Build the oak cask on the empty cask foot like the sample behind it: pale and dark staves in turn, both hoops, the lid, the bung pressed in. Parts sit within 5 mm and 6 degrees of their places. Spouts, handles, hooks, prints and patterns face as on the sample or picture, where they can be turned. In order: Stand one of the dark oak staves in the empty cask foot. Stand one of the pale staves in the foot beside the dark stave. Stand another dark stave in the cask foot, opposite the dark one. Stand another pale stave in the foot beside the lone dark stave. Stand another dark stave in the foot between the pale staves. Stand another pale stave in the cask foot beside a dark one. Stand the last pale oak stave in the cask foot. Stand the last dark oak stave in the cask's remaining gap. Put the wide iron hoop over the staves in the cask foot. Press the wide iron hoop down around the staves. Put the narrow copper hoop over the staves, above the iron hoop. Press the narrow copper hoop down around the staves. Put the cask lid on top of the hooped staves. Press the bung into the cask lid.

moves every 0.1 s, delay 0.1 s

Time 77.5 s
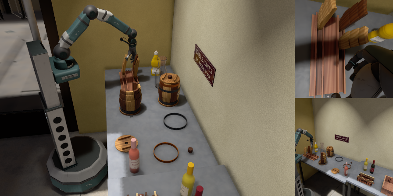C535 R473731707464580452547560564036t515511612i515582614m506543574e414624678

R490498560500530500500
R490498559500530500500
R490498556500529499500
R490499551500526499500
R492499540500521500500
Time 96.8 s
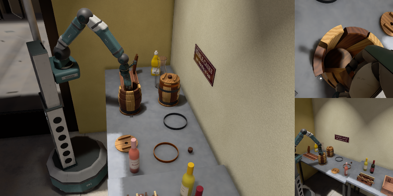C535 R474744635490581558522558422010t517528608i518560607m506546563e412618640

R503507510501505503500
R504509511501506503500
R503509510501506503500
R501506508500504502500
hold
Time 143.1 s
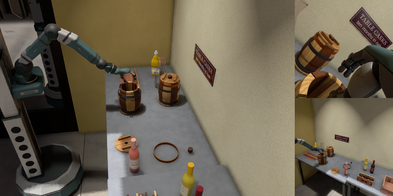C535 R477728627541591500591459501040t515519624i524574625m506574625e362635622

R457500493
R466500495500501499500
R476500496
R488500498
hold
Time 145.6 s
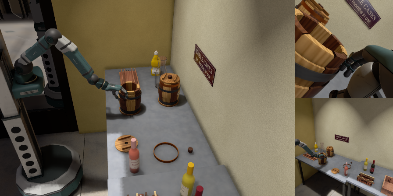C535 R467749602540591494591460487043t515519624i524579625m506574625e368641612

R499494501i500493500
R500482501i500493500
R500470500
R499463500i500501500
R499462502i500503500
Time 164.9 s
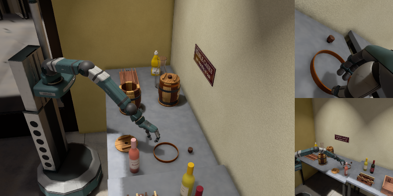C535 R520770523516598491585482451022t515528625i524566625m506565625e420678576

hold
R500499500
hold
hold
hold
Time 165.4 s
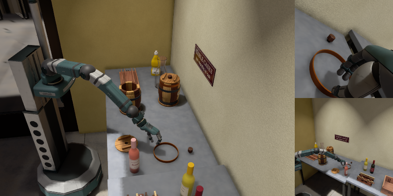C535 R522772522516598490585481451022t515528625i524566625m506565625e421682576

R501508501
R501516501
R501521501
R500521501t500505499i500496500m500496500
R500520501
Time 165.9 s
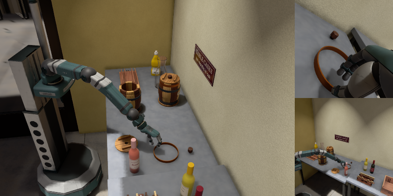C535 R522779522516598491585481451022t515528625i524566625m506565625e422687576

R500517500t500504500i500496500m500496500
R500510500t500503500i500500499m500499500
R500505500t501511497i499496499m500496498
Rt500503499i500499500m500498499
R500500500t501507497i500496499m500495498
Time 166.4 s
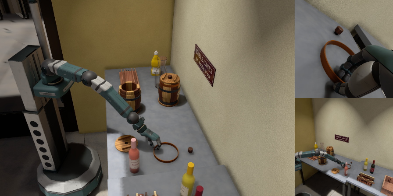C535 R523785522516598491585481451007t515538623i523560624m506560624e422693576

Rt500494502i501501501m500502501
Rt500502500i500499500m500499500
Rt499498502i500499501m500498502
Rt500502501i500497501m500497501
Rt500501501i500497501m500497501
Rt500503500i500495500m500495500
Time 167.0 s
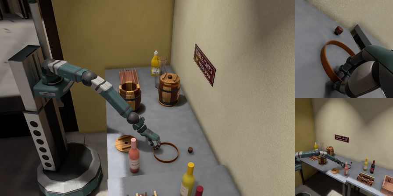C535 R522785522516598491585481451004t515538624i524558626m506556625e422693576

Rt500504500i500494500m500495500
Rt500504500i500494499m500499499
Rt501511496i499495498m500495497
Rt503523490i497490495m499489494
Rt504532482i496485492m498485491
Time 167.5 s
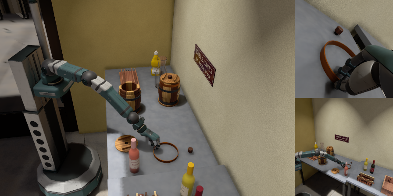C535 R522785522516598491585481451000t515540624i524554626m507554625e422693576

Rt504530484
R500495501t504530484i496484492m497484491
R499487502i495484493
R499476505499499499500i495485493
R498468511499499498500
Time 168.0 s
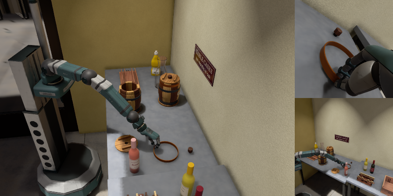C535 R522782523517598491585481451000t515542623i523553625m507554625e422691576

R496461519499498497500
R494458529498497497500t504529485i498482492
R493460537498495497500
R491466544499495497500
R491477546499494498500i494485493m498482490
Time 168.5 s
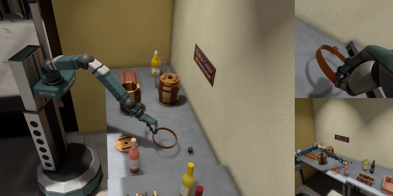C535 R520762536522597489587475457000t516542623i527552625m507555626e419667581

R492489543499494498500
R494498536499495499500
R496503527500497499500t505529485m498481488
R497504517500498499500
R499502508
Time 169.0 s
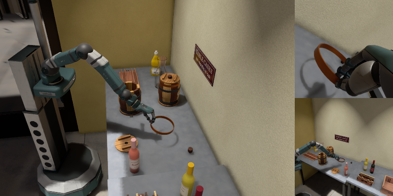C535 R516759554526596489589472464000t515542623i526552625m507555626e417654590

hold
hold
hold
B496500500
B486500500
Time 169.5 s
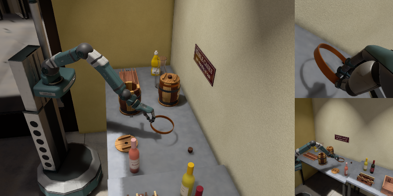C535 R516759555526596489589472465000t515542623i526552625m507555626e417654591

B471500500
B457500499
B447500499
R499498500500500499500t506529485i494485493m497480488 B441500499
B440500499
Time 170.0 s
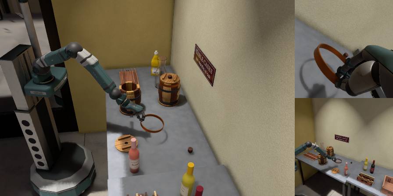C535 R497759559526596490589472465000t515542623i526552625m507555626e401654593

B444500499
B452500499
R501501500 B463500500
B478500500
hold
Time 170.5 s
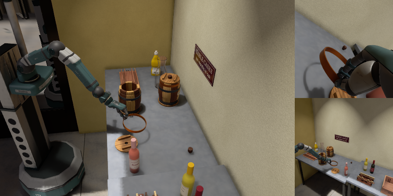C535 R471759563527596489589471465000t516542623i522554626m507553626e374654598

hold
hold
hold
hold
hold
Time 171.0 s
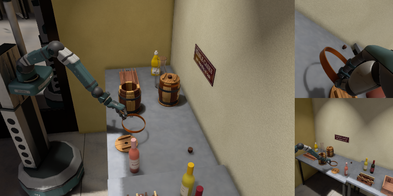C535 R471759563527596489589471465000t516542623i522554626m507553626e372654598

hold
hold
hold
R499491502500500499500
R499481506499499498500
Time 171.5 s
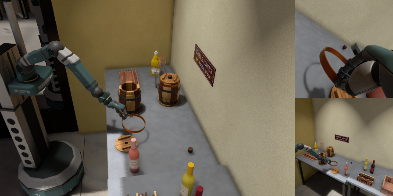C535 R471759563526596490589472465000t516542623i522554626m507553626e372654598

R497470514499498497500
R495464522499498496500t504528486i497483492
R495458530500497496500
R494456536500496495500
R491456540500495495500i503482492m498484490
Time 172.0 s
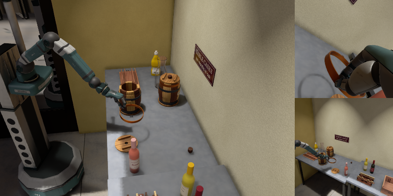C535 R469741573533594490589466469000t516542623i516554625m506551625e366643603

R489461544500494495500
R486473549499493496500
R484486554499491496500t502528486i502482491m498486491
R485494558498490497500
R487496559498489497500
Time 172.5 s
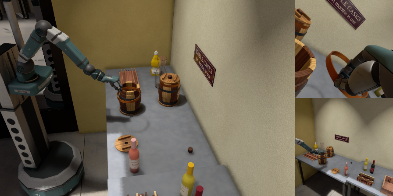C535 R463727598541591493589458480000t518542624i522554626m507551624e354629614

R491496555498490497500t498529485i496485493m497484490
R493496547499491498500i495488495m496481488
R496497536499493499500
R497498527500495499500
R498499516500497499500
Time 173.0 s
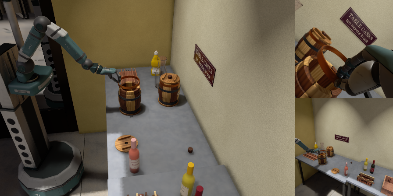C535 R458725622545589498589455496000t517542623i525553626m508554626e350625623

Rt500528486i496486494m497481488
hold
hold
R504507500500500505500
R507513499500500510500
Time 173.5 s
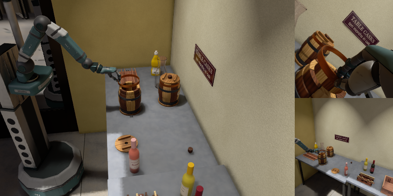C535 R458725624545589498589455497000t517542624i525553626m506553626e350625624

R507515499500500510500
R503513500500500506500
R498510500
R496508500500500498500
R496508500500500496500
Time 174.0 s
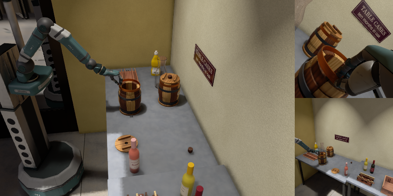C535 R459732624534594498594466498000t517542624i525553626m506553626e354628624

R497507500500500495500
R498505500
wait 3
Rt499515494i498493497m499490495
Rt501500500i500499500m500499500
Rt500498500i500502500m500502500
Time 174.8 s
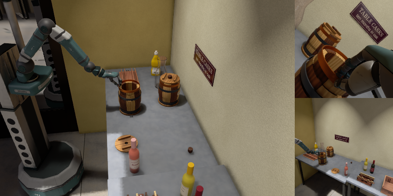C535 R459735624538592498592462498000t517541624i525553626m506554626e356629624

Rt500496500i500504500m500504500
Rt499490499i500511499m500511499
Rt498486500i500514500m500513499
Rt498490501i499510500m500508500
Rt499496501i499503500m500503500
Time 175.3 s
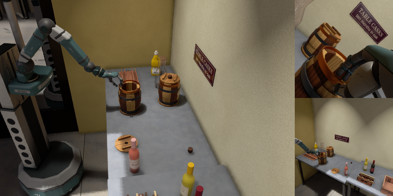C535 R459735624538592498592462498021t516529624i525566626m506566625e356629624

hold
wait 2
R500499500
hold
R500498500
R500495500
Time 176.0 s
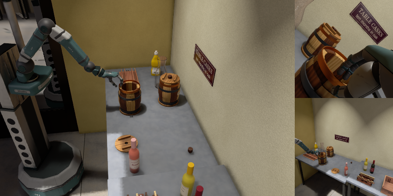C535 R459734624538592498592462498024t516528625i524567625m506567625e356629624

R500491500
R500488500
R500486500
R500488499
hold
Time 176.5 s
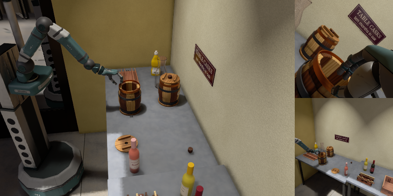C535 R459729624538592498592462498024t516528625i524567625m506567625e353627624

R500498500
hold
hold
R510494499500500502500
R522489498501500505500
R537492498501500510500
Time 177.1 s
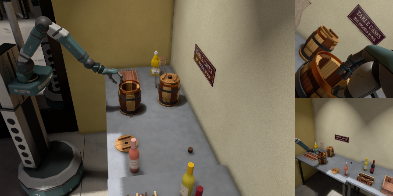C535 R460727624538593498593462498024t516528625i524567625m506567625e352626624

R549498499501500515500
R557502499501500518500
R557504499501500518500
R546507499500500514500
R534510499500500510500
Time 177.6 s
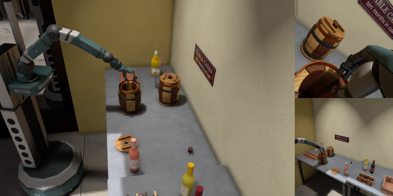C535 R484726624512599500599488497024t516528625i524567625m506567625e368641623

R518513499500500505500
R506515500
R501514500
R500513500
R500513500
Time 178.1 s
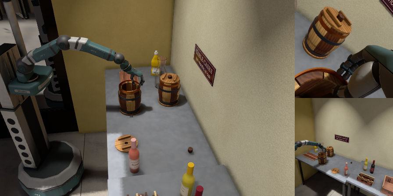C535 R493733624502600500600498497024t516528625i524567625m506566625e378655623

R499514500
R499511499i499498500
R499506498i499498500
R499494498500500499500
R498483499500500497500i499498500
